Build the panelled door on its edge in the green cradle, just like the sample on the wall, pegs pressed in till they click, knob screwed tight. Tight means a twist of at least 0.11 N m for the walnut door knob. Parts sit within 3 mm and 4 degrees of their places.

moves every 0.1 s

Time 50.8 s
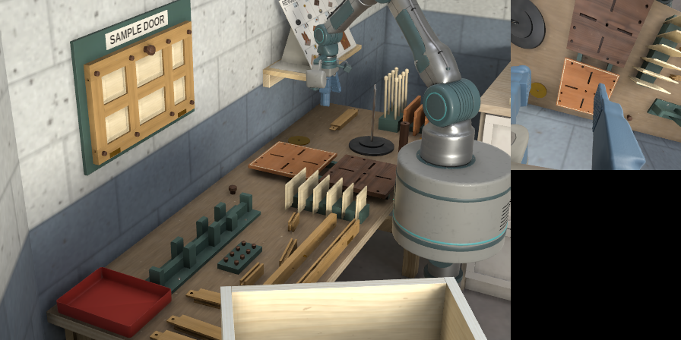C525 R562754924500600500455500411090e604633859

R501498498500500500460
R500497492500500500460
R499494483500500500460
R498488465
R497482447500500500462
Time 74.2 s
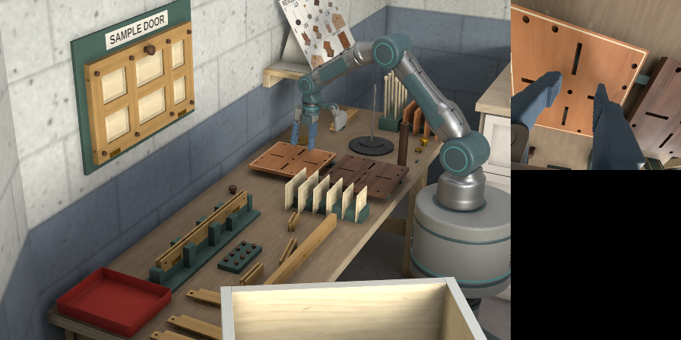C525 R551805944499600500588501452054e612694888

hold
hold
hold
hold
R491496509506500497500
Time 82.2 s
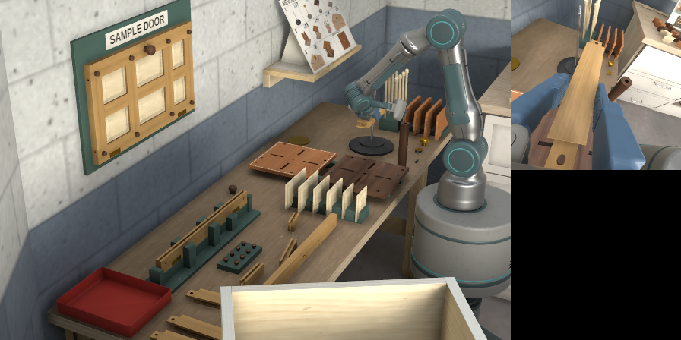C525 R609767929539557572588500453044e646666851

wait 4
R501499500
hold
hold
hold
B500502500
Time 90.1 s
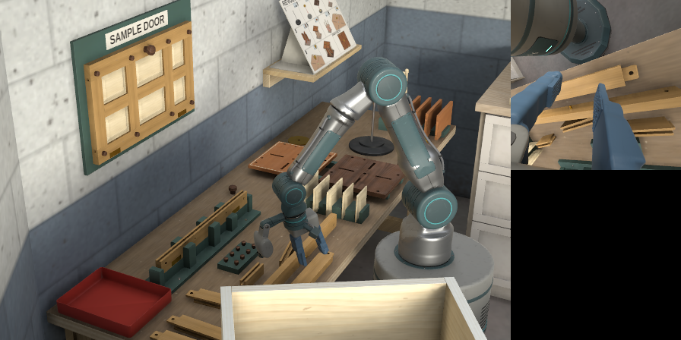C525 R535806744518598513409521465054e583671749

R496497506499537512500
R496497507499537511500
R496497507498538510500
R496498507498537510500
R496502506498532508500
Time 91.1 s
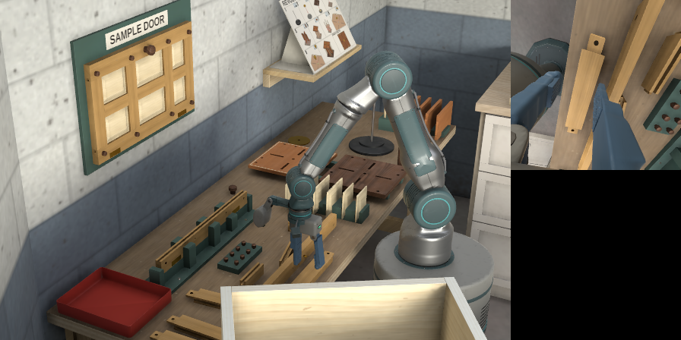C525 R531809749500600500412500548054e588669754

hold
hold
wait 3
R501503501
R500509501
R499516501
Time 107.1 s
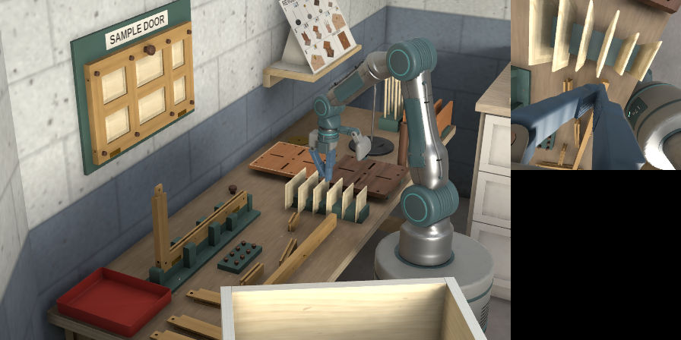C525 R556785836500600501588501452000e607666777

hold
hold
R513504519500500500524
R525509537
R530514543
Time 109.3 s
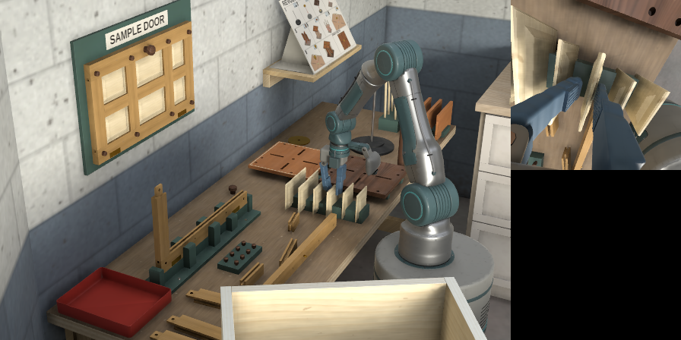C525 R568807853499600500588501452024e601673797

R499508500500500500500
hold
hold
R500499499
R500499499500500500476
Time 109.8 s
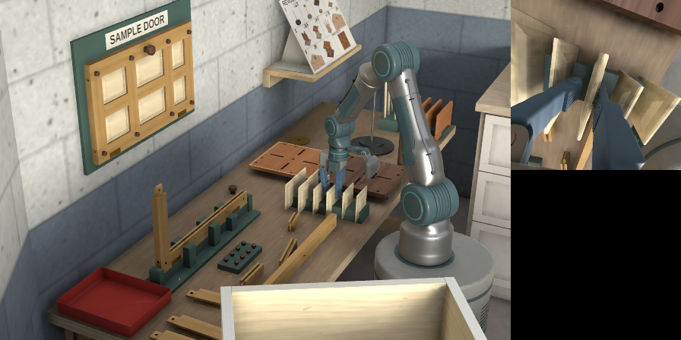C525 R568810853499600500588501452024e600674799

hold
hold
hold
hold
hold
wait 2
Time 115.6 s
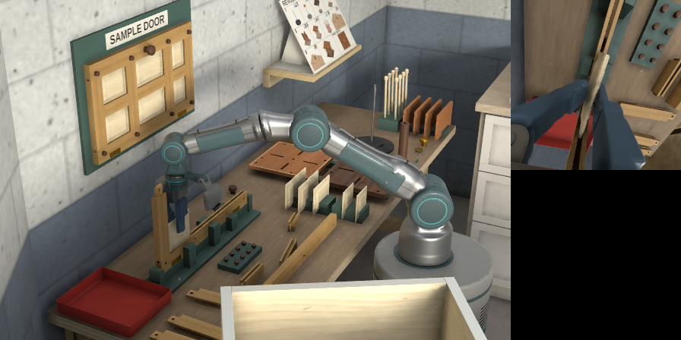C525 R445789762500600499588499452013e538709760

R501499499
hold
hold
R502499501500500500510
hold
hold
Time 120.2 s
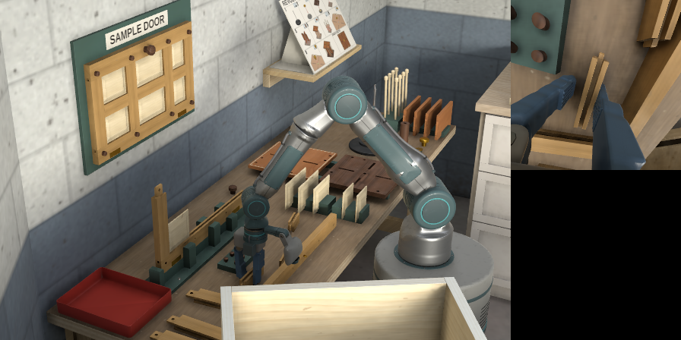C525 R499823746499600500588501452034e560685752

R501499500500500501466
hold
hold
hold
hold
hold
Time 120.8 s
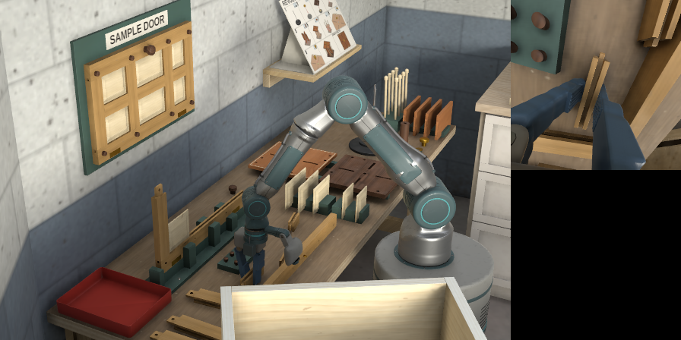C525 R499823746498600500588502452018e560685752

R501486500
R500473501
R495459503
R488453506
R474448510
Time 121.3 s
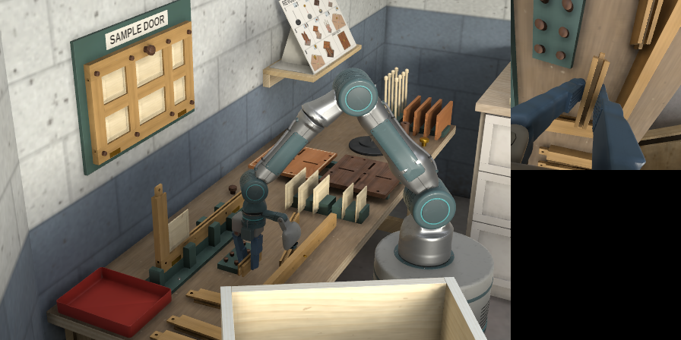C525 R497808747498600500588502452018e568679753

R462448515
R454450519
R451453520
R449456521501500500500
R447460521
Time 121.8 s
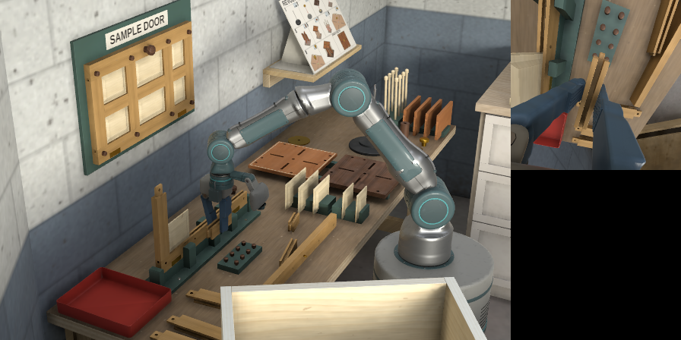C525 R473783756499600500588501452018e562683757

R446467522
R447474521
R456487515
R468499508500500501500
R483507500
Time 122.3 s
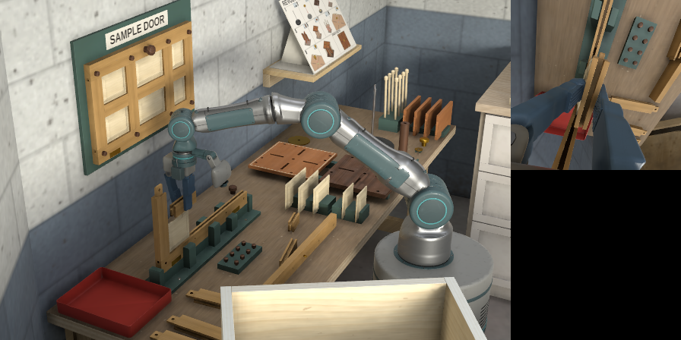C525 R449773765500600500588500452018e544701761

R493508497
R499504497
R501501499
hold
hold
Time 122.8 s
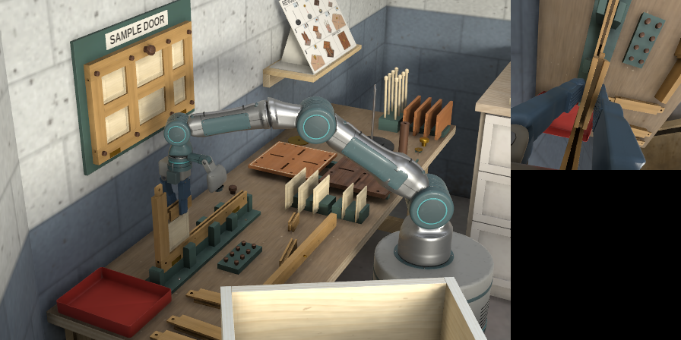C525 R447775764499600500588501452018e543703760

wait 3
R501501501
R500504501499500500500
R500506500
R501506500
R501506499
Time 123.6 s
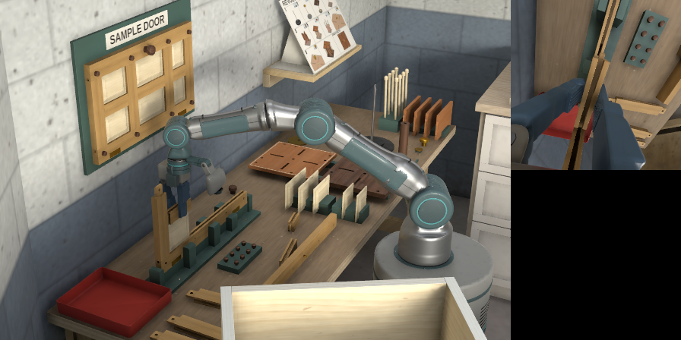C525 R446778764499600499588500452018e542704761

R500504498500500500500
R499502496
R499500495
R499499495
R499500497
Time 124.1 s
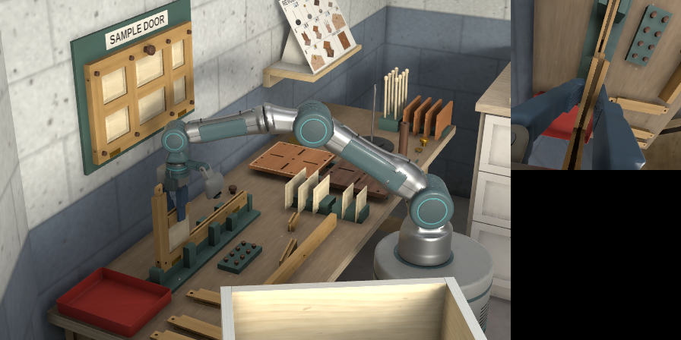C525 R445780761499600499588500452018e540706760

R500500499
hold
hold
R502499500500500500510
hold
hold
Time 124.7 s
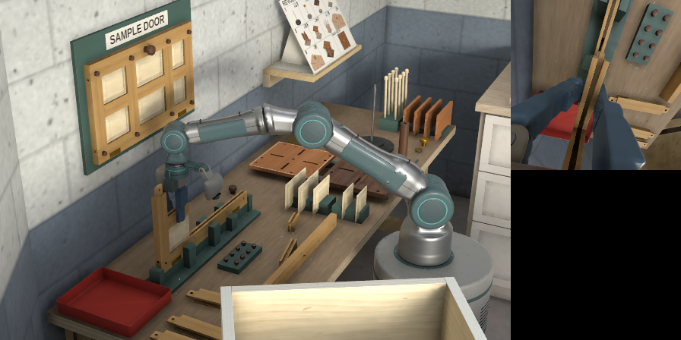C525 R445780761499600499588500452029e540706759

hold
hold
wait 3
R502491500
R504483500500500500525
R509472498500499500500
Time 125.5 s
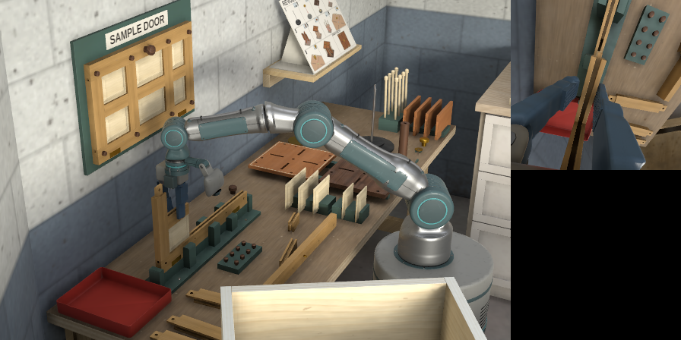C525 R446776761500600499588500453029e541705759

R516466495499496499500
R535469487499490496500
R552479480500484493500
R561486474500481492500
R560491472499480492500
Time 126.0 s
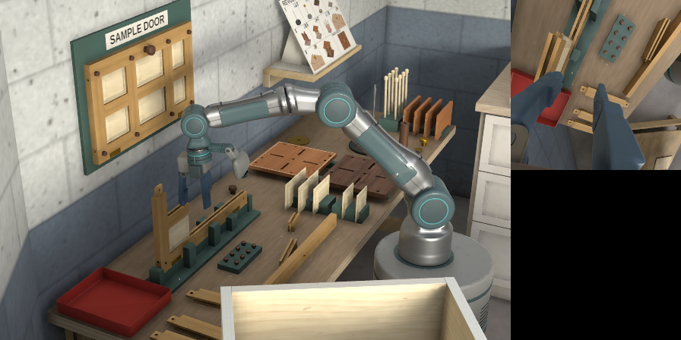C525 R468765751509600500596492475054e555690756

R554501469499479491500
R548511465499478491500
R542522459499477490500
R537530456499476489500
R531535454498476490500
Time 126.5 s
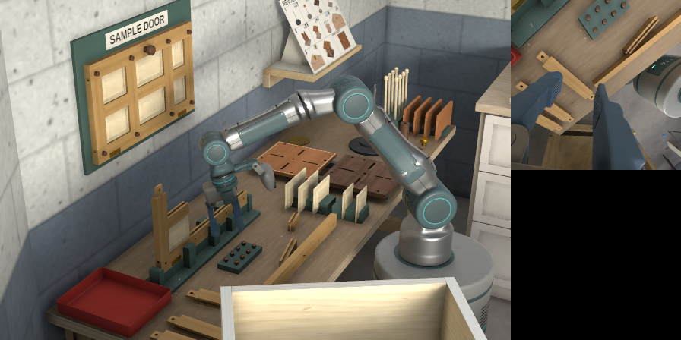C525 R490775731524597505596475516054e563683747

R526536454498476491500
R518536453497477493500
R509538451497477495500
R501539450496477497500
R494538450495478498500
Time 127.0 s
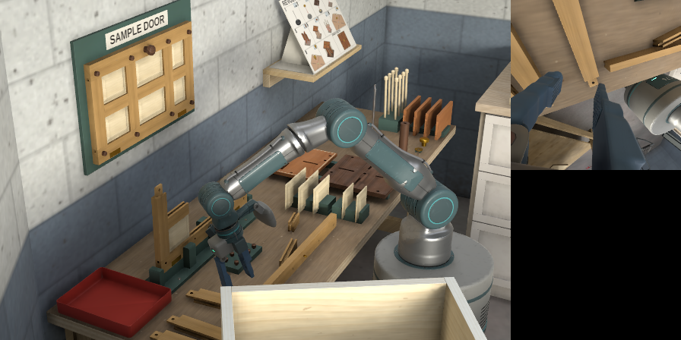C525 R495795705530594513577468556054e556693731

R485533453495480500500
R475526458494481503500
R462517464492483507500
R451508470491485511500
R441501474490487513500
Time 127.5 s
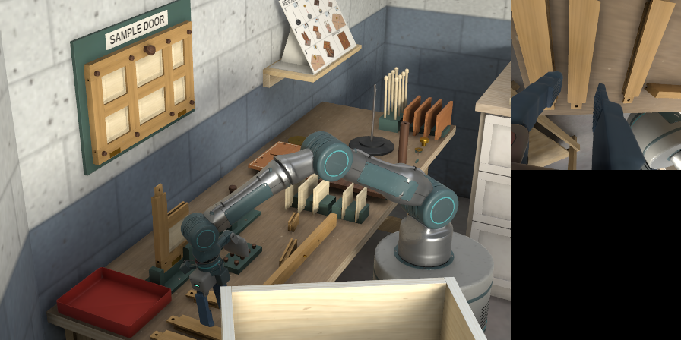C525 R476806684517598510556482581054e547711719

R438497477490488514500
R445500482492490513500
R458504487493493511500
R476507493496496507500
R491507499498499503500
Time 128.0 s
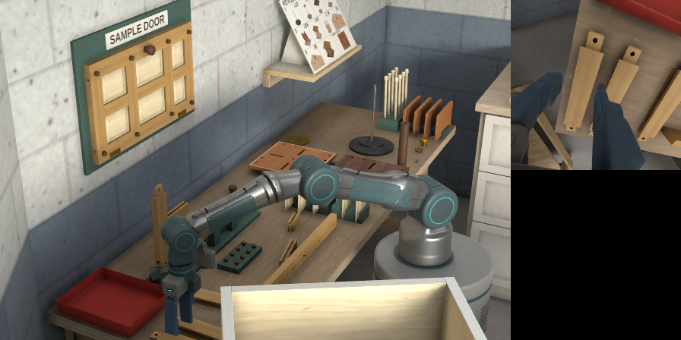C525 R455809677501600501545499589054e539726717

hold
hold
R501497501
hold
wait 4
R501503501
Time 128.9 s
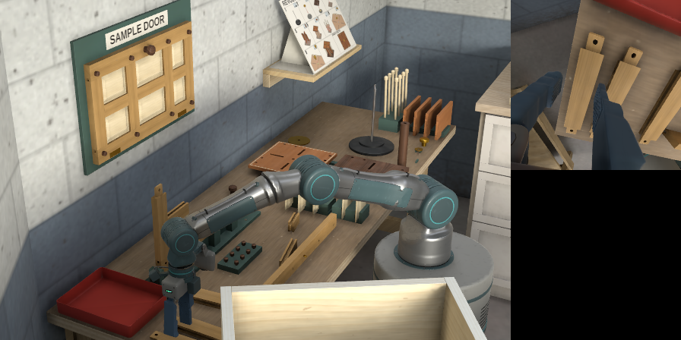C525 R454810677500600500546500589054e539726717

R501508501
R501516502
R501520502
R502523502
R502522501
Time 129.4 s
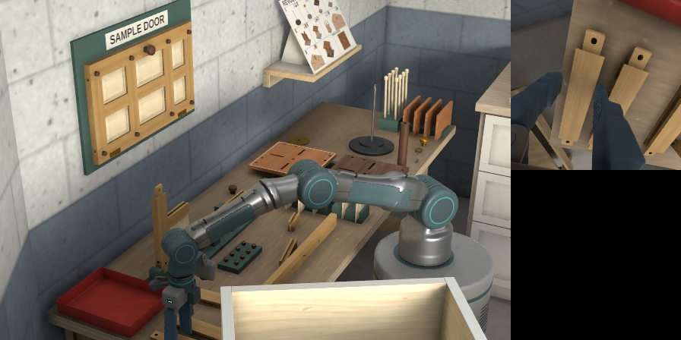C525 R454819677501600500546500589054e537730717

R501516500
R500508498
hold
R501499500
hold
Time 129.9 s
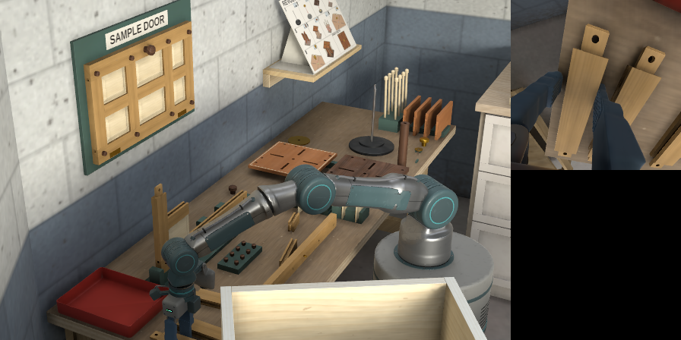C525 R454824677500600500546500589054e536733716

R501499501500500501460
R502499500500500501460
R502498500500500500460
hold
R501498501500500500490
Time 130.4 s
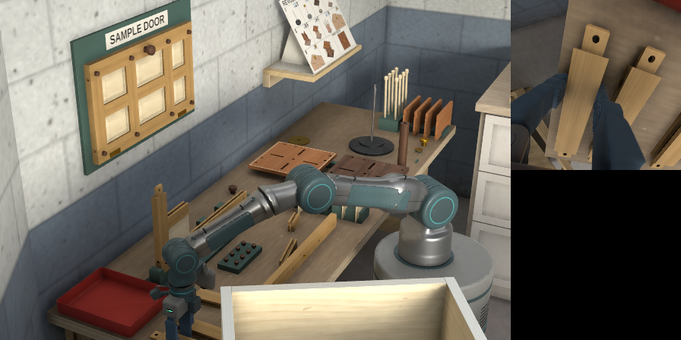C525 R454824677500600500546500589043e537732716

R501498501500500500490
R501498501500500500490
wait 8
R502486500
R503474500
R507465501501500502500
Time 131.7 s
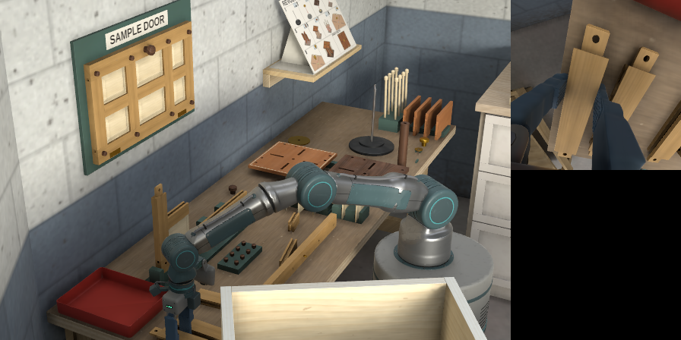C525 R454819677500600500546500589043e537730716

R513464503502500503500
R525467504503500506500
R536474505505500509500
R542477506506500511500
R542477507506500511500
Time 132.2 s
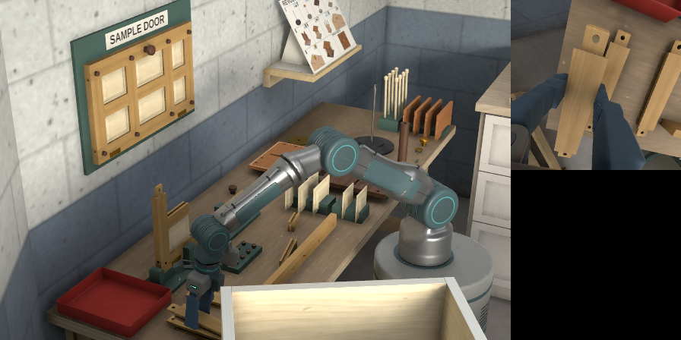C525 R468805679486599507546500589043e553703717

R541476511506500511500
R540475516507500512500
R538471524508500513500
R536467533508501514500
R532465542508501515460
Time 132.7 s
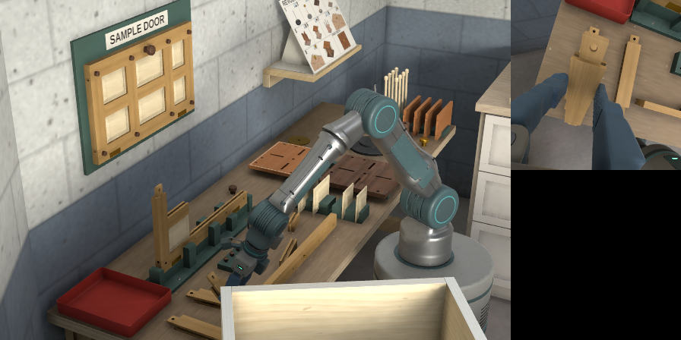C525 R486793687466592517546500589045e577681724

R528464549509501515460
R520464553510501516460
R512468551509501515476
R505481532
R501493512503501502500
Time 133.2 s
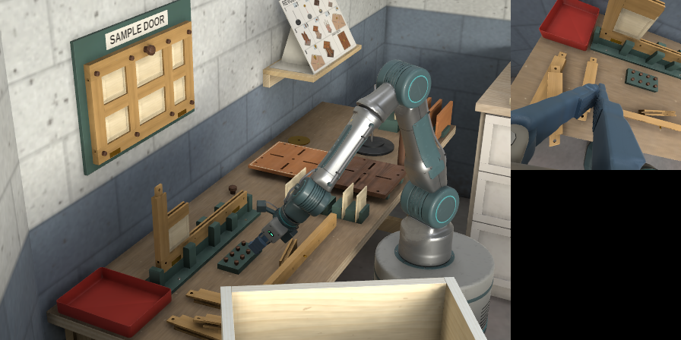C525 R497776712442576529546501589000e595669737

hold
hold
hold
R498508496497497496540
R493518491494493491540
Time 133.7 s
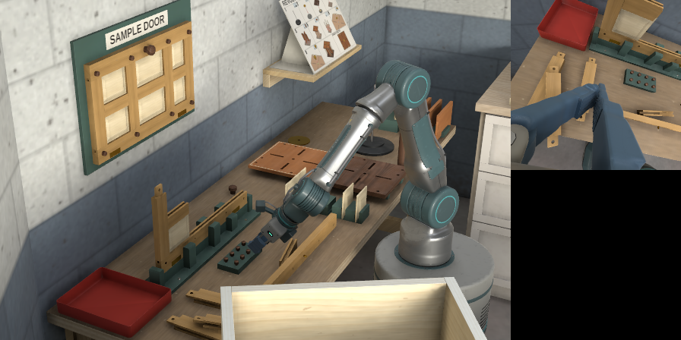C525 R497777712444578529546500589000e594669737

R488527486491491487540
R486531483489489485540
R486531483488489485530
R487529484489489486500
R488528485489489486500
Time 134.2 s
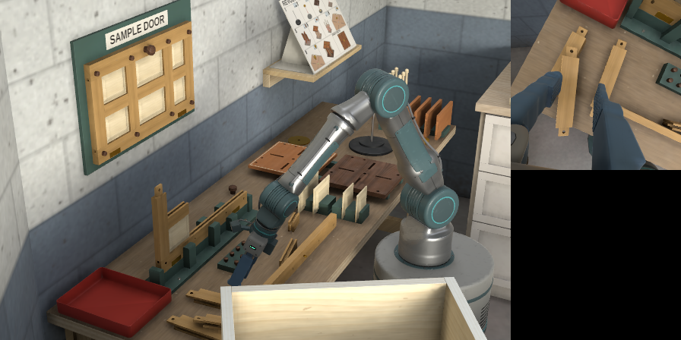C525 R489793703463593505529507595054e580675735

R488529484489489486500
R487530484489489485500
R488530484489490486500
R492524488492493490500
R496517493495496495500
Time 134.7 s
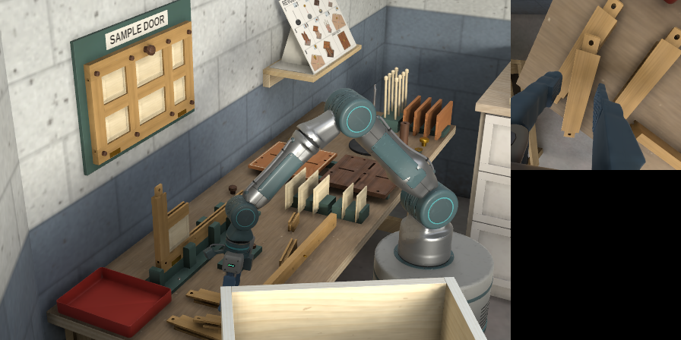C525 R482809695487598484515518597054e561688733

R500508496
hold
hold
hold
hold
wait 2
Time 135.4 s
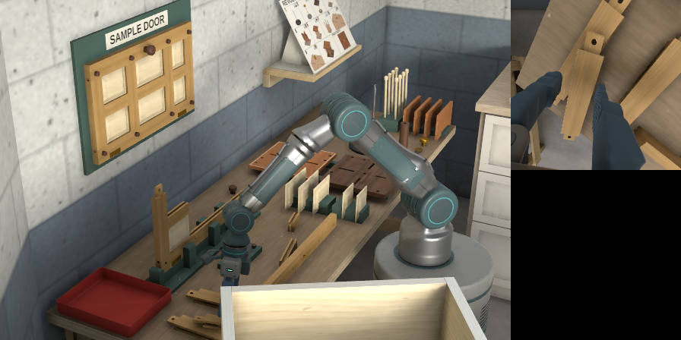C525 R482811694489598481514520597054e559690733

R500506500
R500513499500500501500
R499519497
R499518496
R499514496
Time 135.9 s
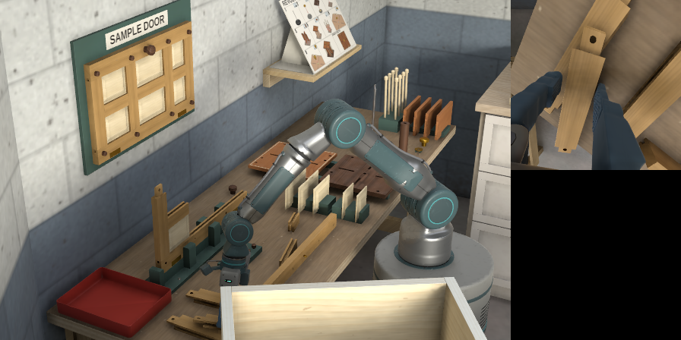C525 R481820693488598482514520597054e556693731

R500506497
R501501498
hold
hold
R501498501500500500460
R501498501500500500460
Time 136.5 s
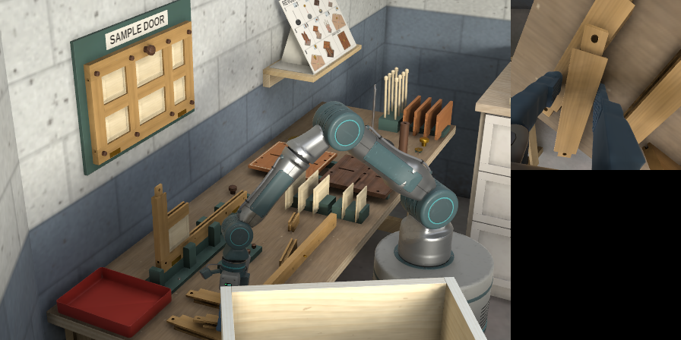C525 R481821692488598482514520597054e555695730

R501498500500500500460
R501499500500500500460
R501499500500500500490
R501499500500500500490
R501499500500500500490
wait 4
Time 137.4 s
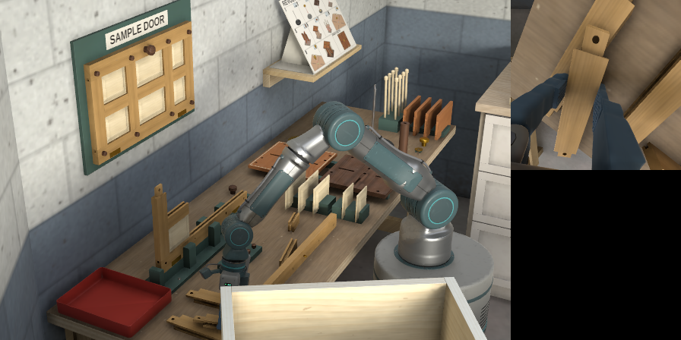C525 R481821692488598482514520597043e555695730

R501487501
R503474502
R508460504502499502500
R515453506506499504500
R524446506513498507500
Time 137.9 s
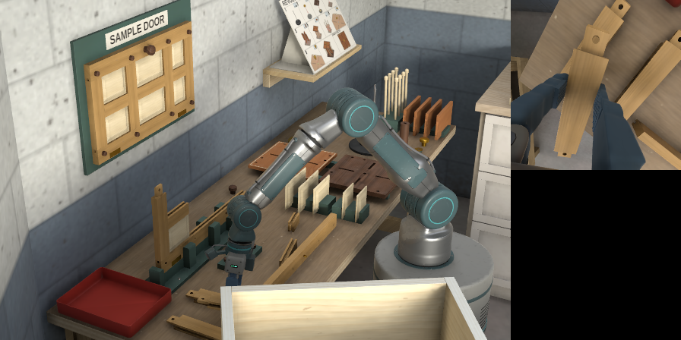C525 R485804694484598487512515598043e563686733

R531443507518497510500
R531442514520499514500
R526444525519501516500
R519447538518504518500
R512451548518506520500
